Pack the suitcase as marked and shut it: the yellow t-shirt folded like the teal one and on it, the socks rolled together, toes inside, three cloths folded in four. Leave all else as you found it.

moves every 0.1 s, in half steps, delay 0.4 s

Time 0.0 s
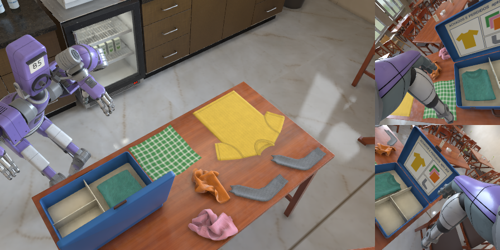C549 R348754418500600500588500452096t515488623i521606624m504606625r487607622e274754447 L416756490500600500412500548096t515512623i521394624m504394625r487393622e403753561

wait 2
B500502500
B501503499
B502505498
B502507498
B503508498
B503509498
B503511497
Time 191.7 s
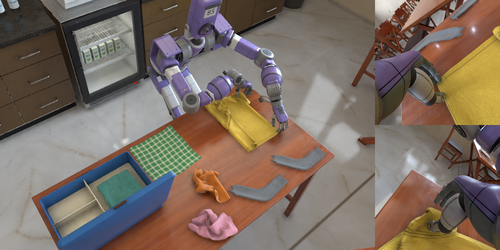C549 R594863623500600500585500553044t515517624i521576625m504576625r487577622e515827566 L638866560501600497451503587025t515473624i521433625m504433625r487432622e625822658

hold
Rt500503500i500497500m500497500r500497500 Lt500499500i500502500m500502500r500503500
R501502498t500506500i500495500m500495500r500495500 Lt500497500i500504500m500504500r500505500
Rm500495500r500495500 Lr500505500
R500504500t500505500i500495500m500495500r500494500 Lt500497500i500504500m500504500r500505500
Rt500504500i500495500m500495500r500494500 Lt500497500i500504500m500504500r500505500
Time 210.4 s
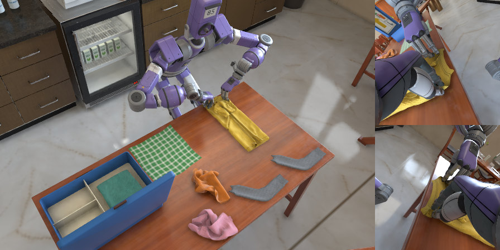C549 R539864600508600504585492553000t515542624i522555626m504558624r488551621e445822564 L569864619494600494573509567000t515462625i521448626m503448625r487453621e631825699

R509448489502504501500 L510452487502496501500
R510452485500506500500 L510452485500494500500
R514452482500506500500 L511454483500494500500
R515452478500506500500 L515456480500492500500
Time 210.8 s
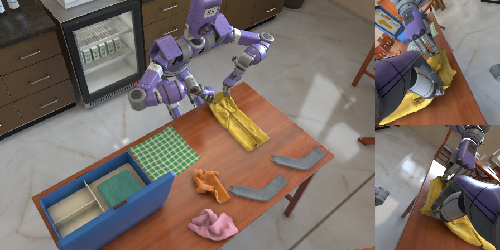C549 R540852599508600503586491550000t515542624i522555626m504559624r488552621e447817562 L570852618494600493571509570000t515462625i521448626m504448625r487453621e632820697

R519454473500508500500 L519456475500492500500
R523456470500508500500 L520458471500492500500
R524458467500508500500 L523460470500492500500
R525460465500508500500 L524464469500492500500
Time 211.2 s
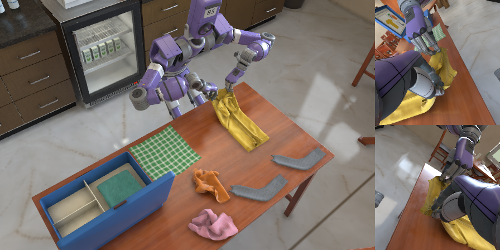C549 R543841595508600503588491546000t515542624i522555626m504559624r488552621e450814560 L573842614494600493568509573000t515462625i521448626m504448625r487453621e633817693

R525466465500508500500 L524470467500492500500
R527472466500508500500e523484492 L525472465500492500500e502482475
R528476464498508499500 L526478467498492499500
R528476464498510499500 L524480467498492499500
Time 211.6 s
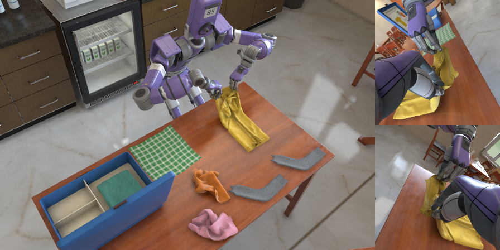C549 R548832588508600503591491540000t515542624i522555626m504559624r488552621e456811557 L578833607495600493563509577000t515462625i521448626m504448625r487453621e633814687

R528480462500510500500 L526480463500490500500
R530482458500510500500 L528482462500490500500
R531482456500510500500 L530484463500490500500
R532484457498510499500 L529486460498490499500
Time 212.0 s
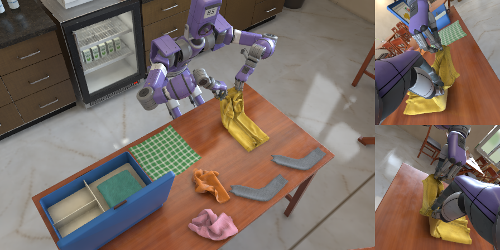C549 R554826580508600502593491535000t514542624i522555626m504559624r488552621e461809556 L583828600495600492558509581000t515462625i521448626m504448625r487453621e633811682

R532488457498510499500 L530488458499490497500
R532490457501510498500 L530492458501490498500
R528494462501508498500 L527494466500490500500
R520498471498506499500 L521498476
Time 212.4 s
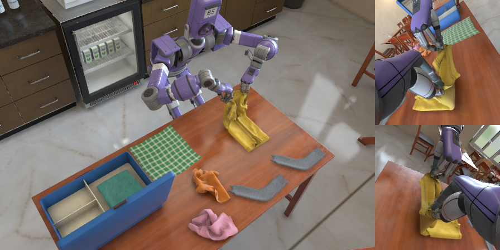C549 R561822571508600502596492527000t514542624i522555626m504559624r488552621e468807554 L590824591495600492552509585000t515462625i521448626m504448625r487453621e633809676

R510498485 L510498487
hold
hold
hold
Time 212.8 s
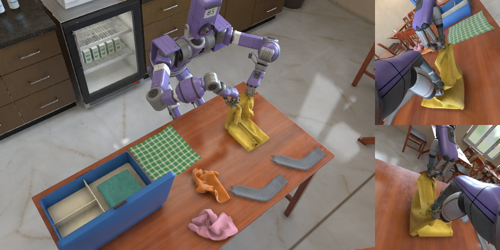C549 R567821563509600502597491522000t514542624i522555626m504559624r488552621e472807554 L595823584496600492547509588000t515462625i521448626m504448625r487453621e632808672

L500500500500498500500
hold
hold
hold
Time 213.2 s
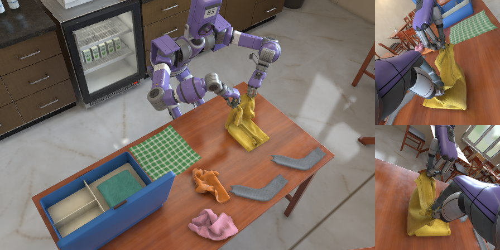C549 R567821562509600501597491521000t514542624i522555626m504559624r488552621e474807554 L595823583496600492547509588000t515462625i521448626m504448625r487453621e632808671

hold
hold
hold
hold
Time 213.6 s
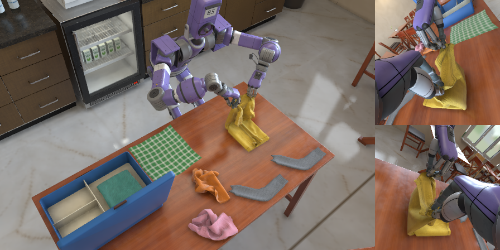C549 R567821562509600501597491521000t514542624i522555626m504559624r488552621e474807554 L595823583496600492546509588000t515462625i521448626m504448625r487453621e632808671

hold
hold
hold
hold
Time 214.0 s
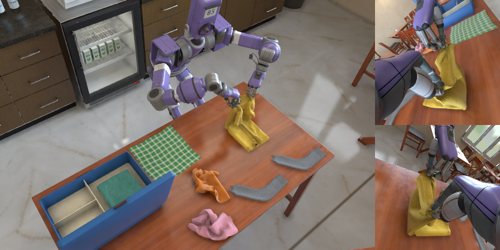C549 R567821562509600501597491521000t514542624i522555626m504559624r488552621e474807554 L595823583496600492546509588000t515462625i521448626m504448625r487453621e632808671

R508502490502502501500 L508502490500498500500
R516504476501506503500 L517504479500496500500e497492490
R524508467499508502500 L523506470503494499500
R529508460499508502500 L525508465501492498500
R529512460499508502500e524494499 L526512463501490498500
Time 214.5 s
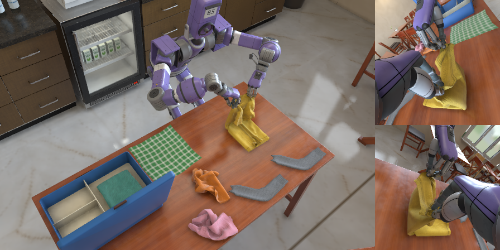C549 R568821562509600501597491521000t514542624i522555626m504559624r488552621e474807554 L596823583496600492546509588000t515462625i521448626m504448625r487453621e631808670

R529514460499510502500 L528514462502490501500
R528516462498510499500 L526514463502492501500
R528518462498508499500 L525516465501492498500
R526520463499508502500 L524518467501490498500
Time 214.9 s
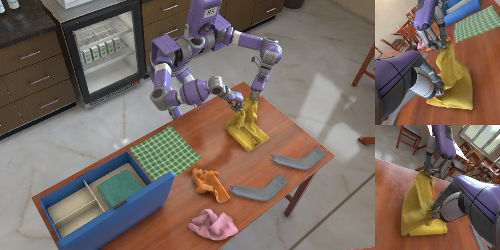C549 R573822554507600501598493516000t514542624i522555626m504559624r488552621e480806553 L601825576497600493541508591000t515462625i521448626m504448625r487453621e630807666

R524520467499508502500 L524518469501490498500
R524522467499510502500 L521520470501492498500
R524522467499508502500 L521522470501494498500
R524524469499506502500 L521524470503494499500
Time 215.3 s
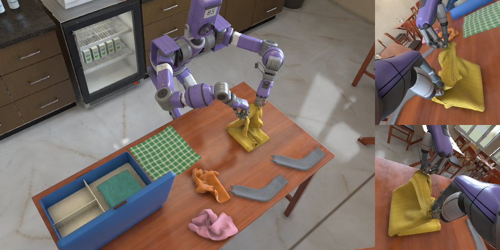C549 R579826547507600500599493510000t514542624i522555626m504559624r488552621e484807554 L606827569497600494536507593000t515462625i521448626m504448625r487453621e629808662

R524530469499506502500 L522528468503494499500
R521534470499506502500 L521532470503494499500
R521536470499506504500 L520534471503494499500
R520538471499506504500 L519536473503494499500e487502480
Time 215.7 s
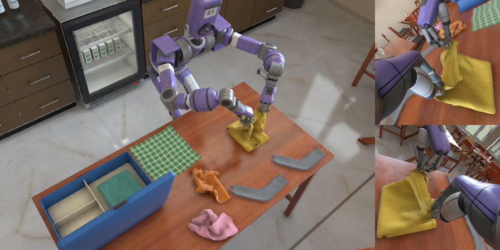C549 R585831538505600500600495503000t514542624i522555626m504558624r488552621e492808554 L611833562499600495530505595000t515462625i521448626m504448625r487453621e626809655

R519542475499506502500 L517538474503494497500
R515542478499506502500 L515538478501494498500
R515542480499504502500 L512540481501496498500
R514542482499504502500 L513542484501496498500
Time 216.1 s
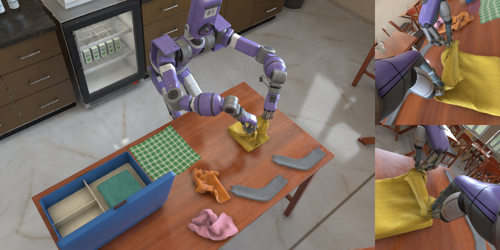C549 R589837532503600500600497499000t514542624i522555626m504558624r488552621e497809556 L615839556499600497526503597000t515462625i521448626m504448625r487453621e623810651

R512544486 L510544485500496500500
R510546487498504499500 L510544487500496500500
R508546490498504499500e509514504 L508542490500496500500
R506540491500504500500 L507538492
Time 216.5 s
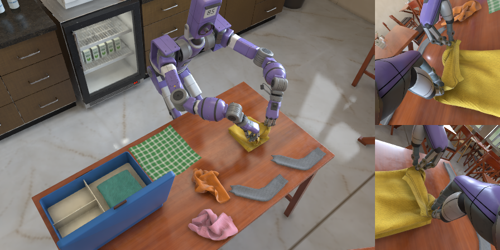C549 R593848527500600500600500495000t514542624i522555626m504558624r488552621e504813558 L619848550500600499522501598000t515462625i521448626m504448625r487453621e619813646

R502528494 L504528495
R501514498
L500504500
hold
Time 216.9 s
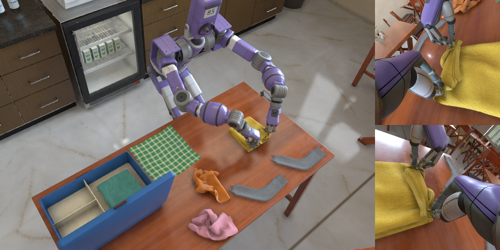C549 R595858524500600499600500492000t514542624i522555626m504558624r488552621e506816559 L621858548500600500519500598000t515462625i521448626m504448625r487453621e617817644

R500502500 L500500500500498500500
hold
hold
hold
